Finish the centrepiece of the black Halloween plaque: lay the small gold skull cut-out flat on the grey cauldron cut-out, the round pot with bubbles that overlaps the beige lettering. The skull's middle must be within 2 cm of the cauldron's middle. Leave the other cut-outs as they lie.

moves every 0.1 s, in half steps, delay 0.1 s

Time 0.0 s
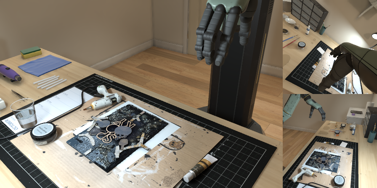C531 R548556388500600500432500427115t519487648i527625649m505626650r484626645e577561471

hold
Rm500498500
Ri497500500m500477498r500488501
Ri495500500m501448482r500451492
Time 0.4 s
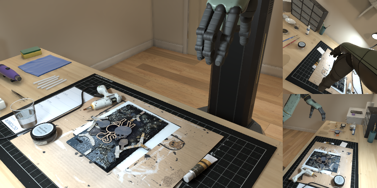C531 R548556388500600500432500427115t519487648i527625649m505620650r484624646e577561471

Ri493500499m502435455r502429465
Rm502452449r503438437
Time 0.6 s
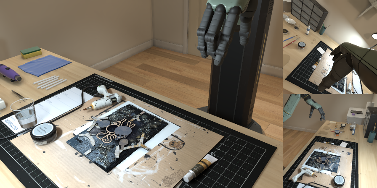C531 R548556388500600500432500427100t519487648i524625649m506587641r483594644e577561471

Rm502478463r503470443
hold
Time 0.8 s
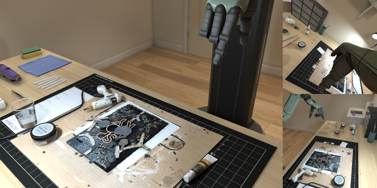C531 R548556388500600500432500427081t519487647i520621650m507554599r487548589e577561471

Rm501498492r500500491
Ri499500500m500500494r500500498
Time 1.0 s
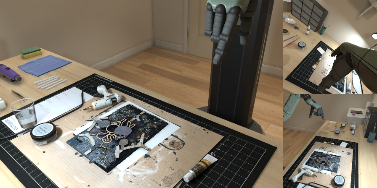C531 R548556388500600500432500427080t520487647i520621650m508552594r486548580e577561471

R496508500500498500500t500503501i500497500
R490520501500496500500t500507501i500494500
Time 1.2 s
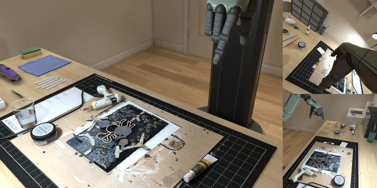C531 R548556388500600500433500426080t520487648i519620650m508553590r486548580e577562471

R481536505500494500500t500510501i500491500
R472550504500490500500t500511501i500491500
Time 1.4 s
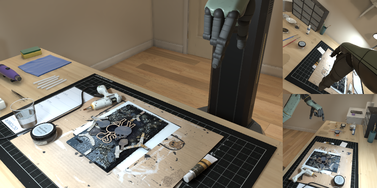C531 R547559388500600500434500425073t520492649i520615650m508553590r486548580e576562472

R465568504500486500500t500511500i500490500
R455586508497484501500t500511500i500489498
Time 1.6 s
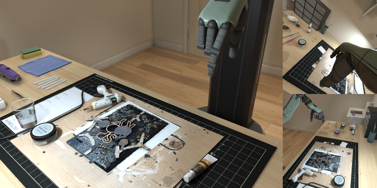C531 R543565388500600500437500422064t520498649i520610650m508553590r486548580e575565475

R451596508497482501500t500510500i500489492
R449598507498482499500t500508497i501489486
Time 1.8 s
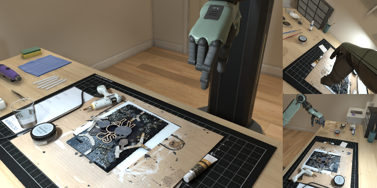C531 R537578389500600500444500417050t520507649i520599648m508553590r486548580e572571483

R449598507498482499500t500509491i502491483
R448598508497482501500t501510485i502491488
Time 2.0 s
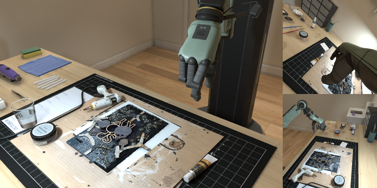C531 R533586390500600500448500414043t520511648i520594639m508553590r486548580e570572486

R448598508497482501500t502510482i502491494
R448598508497482501500t502509488i501496499
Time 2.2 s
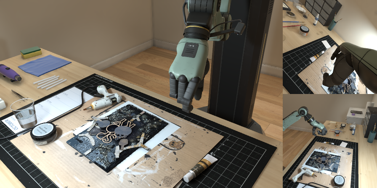C531 R526599390500600500456500410031t521520635i522587631m508553590r486548580e567576492

R454588507497484501500t501505494i501497500
R462572505497486501500t500503499i500498500
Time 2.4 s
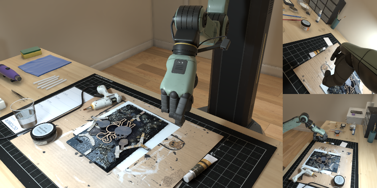C531 R520609391500600499462500407025t522524629i523585631m508553590r486548580e565577494

R472554504499490502500
R479540504499492502500t500502500
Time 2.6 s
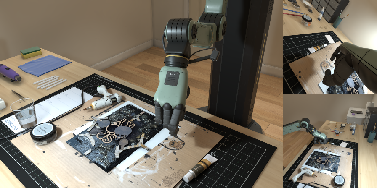C531 R517616392500600499466499406024t522525629i523583631m508553590r486548580e564577495

R487522502t500504500
R495508501t500502499i500498499
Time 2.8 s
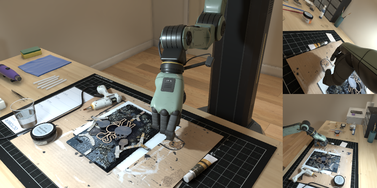C531 R516618392500600499468499405023t522526629i523583631m508553590r486548580e564577496

R500502500499500502500t501505498i501495498m500500497r500500497
R502500501t500500499i500500499m500499500r501500500
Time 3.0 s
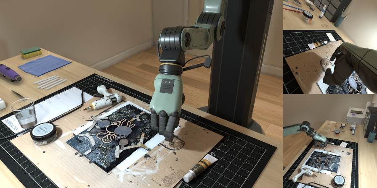C531 R515619392500600499468499405019t522529628i523581630m508553589r486548579e563577496

Rt500501500i500502500
R499502497m500500502r500500502
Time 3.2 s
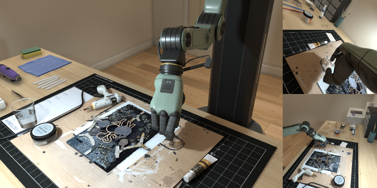C531 R515619392499600498468498405018t522529628i523582629m508552589r487548579e564577496

R500504493i500501501
R501506491
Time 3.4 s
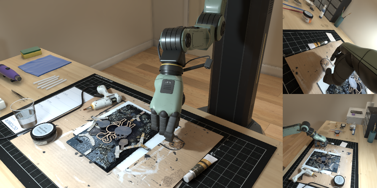C531 R515619391499600499468498405019t522530628i523583630m508552590r487548580e563577496

R501506491
R500506493
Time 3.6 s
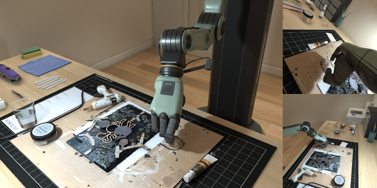C531 R515620390499600499468498405019t522530628i523583630m508552590r487548580e563576495

R500506493
R498508492
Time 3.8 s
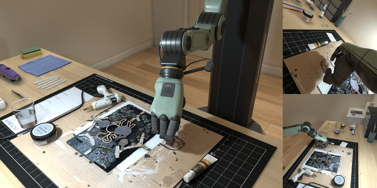C531 R515621390499600499468499405019t522530628i523583630m508552590r487548580e563576495

R498508492
R500506493
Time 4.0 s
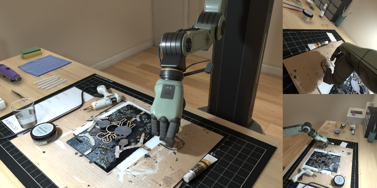C531 R515622389499600499468499405019t522530628i523583630m508553590r487548580e563576494

R500508493
R500510496
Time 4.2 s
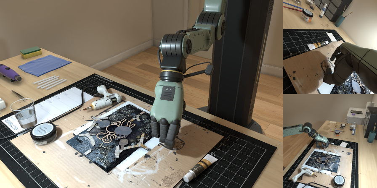C531 R515623388499600499468498405019t522530628i523583630m508553590r487548580e563575493

R499510497
R499510497
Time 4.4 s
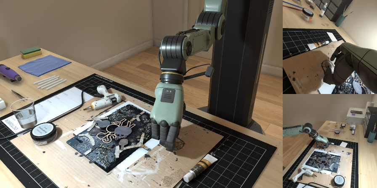C531 R515623387499600499468499405019t522530628i523583630m508553590r487548580e563575493

R500510500
R502512501
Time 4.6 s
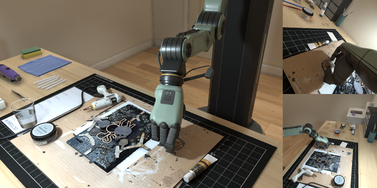C531 R515625387499600499468498405019t522530628i523583630m508553590r487548580e563575493

R500512500
R500510500
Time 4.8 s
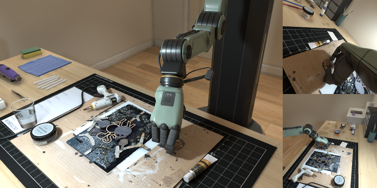C531 R515626387499600498468498405019t522530628i523582630m508553590r487548580e563575493

R500500500
Ri499501501
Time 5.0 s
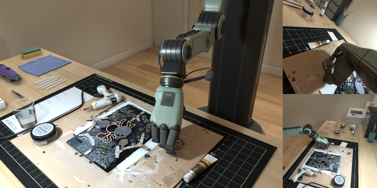C531 R515626387499600498468498405019t522530628i523583630m508553590r487548580e563575493

hold
hold
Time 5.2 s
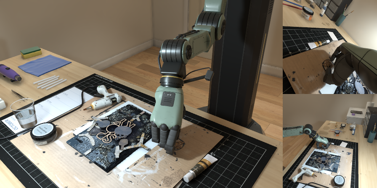C531 R515626387499600498468498405018t522530628i523582630m508553590r487548580e563575493

hold
hold
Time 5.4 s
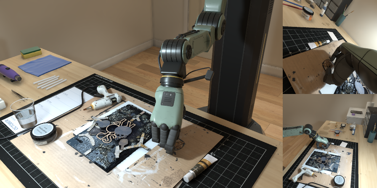C531 R515626387499600498468498405019t522530628i523582630m508553590r487548580e563575493

Rt500501500i500499500
Rt500505500i501495500
hold
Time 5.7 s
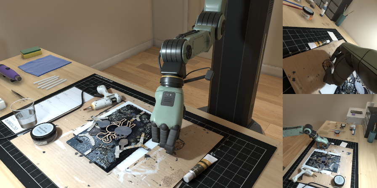C531 R515626387499600498468498405017t522531628i523581630m508552590r487548580e563575493

Ri501495500
Rt500502500i500496500
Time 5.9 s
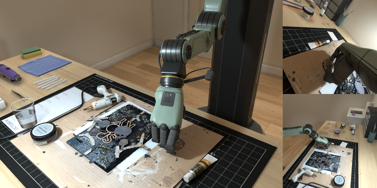C531 R515626387499600498468498405012t522534628i524578630m508552590r487548580e563575493

Ri500496500
Rt500502500i500496500
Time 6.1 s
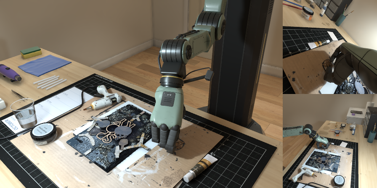C531 R515626387499600498468498405010t522535628i524576630m508552590r487548580e563575493

Rt500503500i500496500
R500502500t500504500i500496500
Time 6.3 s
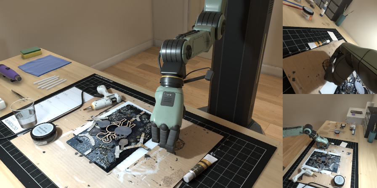C531 R515626387499600498468498405008t522536629i524574631m508552590r487548580e563575493

Rt500500499i500499499m500500499r500500499
Rt500502498i500497498m500500496r500500497
Ri501497498r500500496
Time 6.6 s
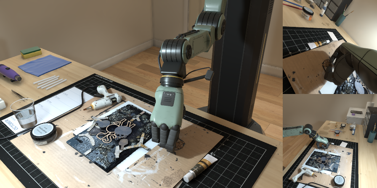C531 R515626387499600498468498405008t522536629i524574630m508553589r487548580e563575493

Rt501504499i501496499m500500496
Rm500500496r500500496
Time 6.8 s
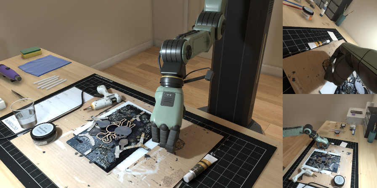C531 R515626387499600498468498405008t522536628i524574630m508553587r487548578e563575493

R500504500t500503499m500500496
Rm500500496r500500497
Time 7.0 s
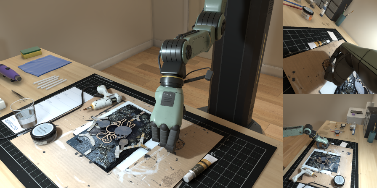C531 R515626387499600498468498405008t522536629i524574630m508553584r487548575e563575493

Rm500500496r500501497
hold
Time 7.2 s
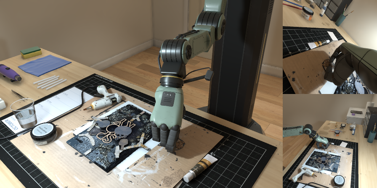C531 R515626387499600498468498405008t522536629i524574630m508553582r487548574e563575493

Rm500501497r500501497
hold
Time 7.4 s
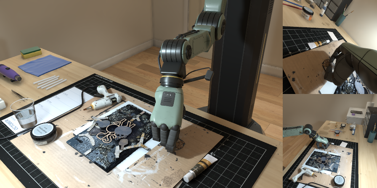C531 R515626387499600498468498405008t522536629i524574630m508553579r487549571e563575493

hold
R500496500r500501499
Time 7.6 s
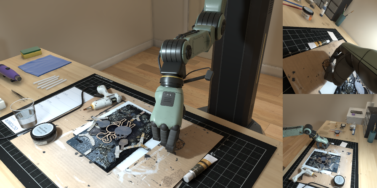C531 R515626387499600498468498405009t522536629i524574630m508554578r487550570e563575493

R499488502
R496476502
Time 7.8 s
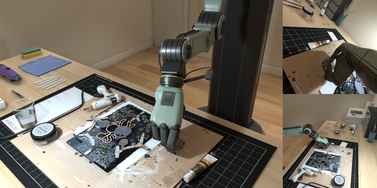C531 R515625387499600499468498405009t522536629i524574631m508554578r487550569e563575493

R490468505
R469466512
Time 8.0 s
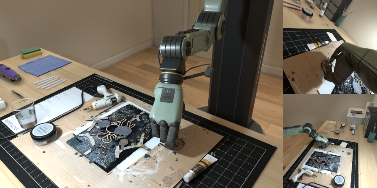C531 R514621388499600498468498405009t522536629i524574631m508554578r487550569e562575493

R449470518501500503500
R428480526
